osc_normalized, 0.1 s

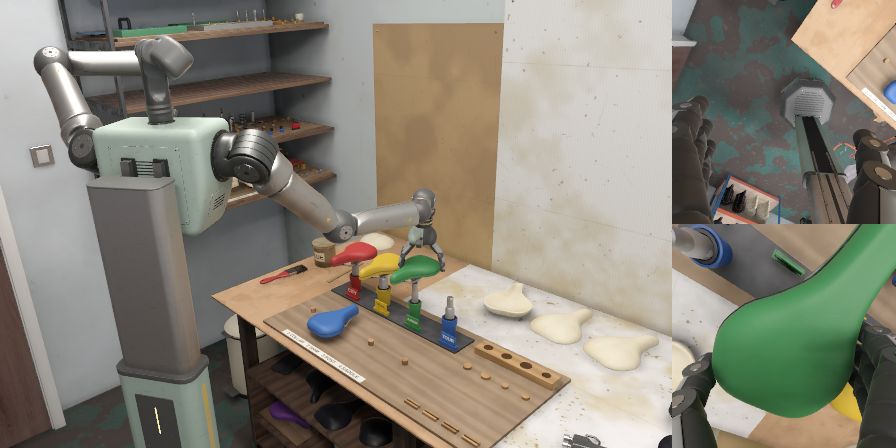R 538 -587 211, 0 3 -100, -8 100 3, 118, tips 0 -69 145, 23 66 147, 0 66 147, -23 64 147. L 451 261 602, 0 0 -100, 0 -100 0, 126, tips 0 76 145, 23 -74 147, 0 -74 147, -23 -74 147. Base. Camera -1207 -859 1059, 89 29 -36, 29 -96 -5

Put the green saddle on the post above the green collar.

[-0.001, 0.011, -0.009, 0.000, 0.000, 0.000, -0.63, 0.000, 0.000, 0.000, 0.000, 0.000, 0.000, 0.000, 0.000, 0.000, 0.000, 0.000, 0.000, 0.000, 0.000, 0.000, 0.000, 0.000, 0.000, -1.00, 0.000, 0.000, 0.000, 0.000, 0.000, 0.000, 0.000, 0.000, 0.000, 0.000, 0.000, 0.000, 0.000, 0.000, 0.000]
